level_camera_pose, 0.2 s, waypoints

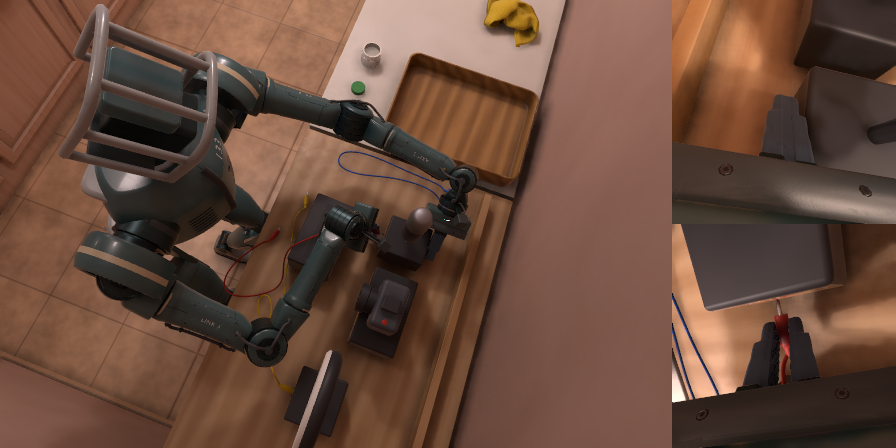R 156 1126 371, 44 88 20, -31 36 -88, 11. L 297 1115 307, -27 65 -71, -94 0 35, 0. Base. Camera 1171, 5 94 33, 100 -5 0
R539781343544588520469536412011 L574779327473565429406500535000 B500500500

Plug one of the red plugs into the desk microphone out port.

R540781341544588518467535412000
